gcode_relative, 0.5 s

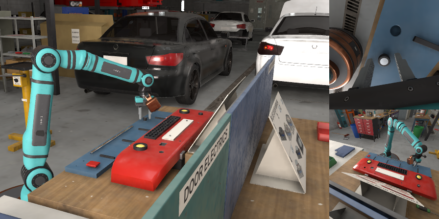R 395 523 21, 0 0 -100, 78 62 0, 44. Camera 1330 -1112 619, -43 86 -28, 89 45 2

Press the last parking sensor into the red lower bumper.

G91 G1 X0.3 Y0.3 Z2.5 A0.0 B0.0 C0.0 S0.0
